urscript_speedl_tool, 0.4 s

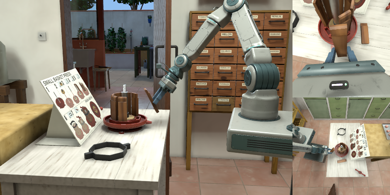R 41 332 1486, -60 80 -7, -15 -3 99, 37. Base. Camera 456, 0 21 98, 100 0 0

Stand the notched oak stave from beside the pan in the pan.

speedl(in_tool([0.050, -0.067, 0.040, -0.25, 0.61, 0.26]), a=5)
rq_move(193)
set_base([0.000, 0.000, 0.000])
